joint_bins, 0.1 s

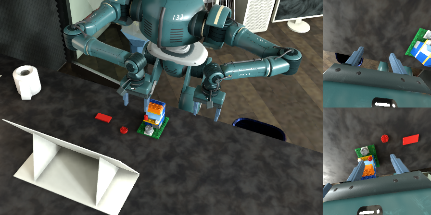R joints 89 12 -86 92 -90 94 79, 431 18 137, 0 0 -100, 1 -100 0, 74. L joints 93 72 -92 128 91 -89 56, 353 282 123, 1 0 -100, 1 -100 0, 74. Torso joints 282. Base. Camera 1390 462 1169, -67 -24 -70, -37 93 4

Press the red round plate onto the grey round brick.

123 132 124 125 123 123 120 173 128 128 128 128 128 128 128 173 128 128 128 128
